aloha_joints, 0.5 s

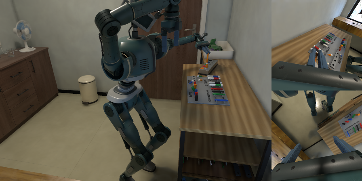R joints 155 32 -111 97 -36 102 -120, 327 -131 1239, 0 0 -100, 0 100 0, 110. L joints 131 112 -111 54 -48 96 -87, 280 668 991, 71 -55 -43, -62 -79 0, 10. Torso joints 352. Base. Camera 738 -977 1486, -53 71 -45, 82 58 -5
[2.289, 1.951, -1.930, 0.943, -0.833, 1.681, -1.510, 0.09, 2.702, 0.557, -1.937, 1.691, -0.620, 1.772, -2.091, 1.00, 0.352, 0.000, 0.000, 0.000]

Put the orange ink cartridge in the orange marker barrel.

[2.291, 1.946, -1.953, 0.932, -0.824, 1.672, -1.527, 0.00, 2.702, 0.557, -1.937, 1.691, -0.620, 1.772, -2.091, 1.00, 0.352, 0.000, 0.000, 0.000]
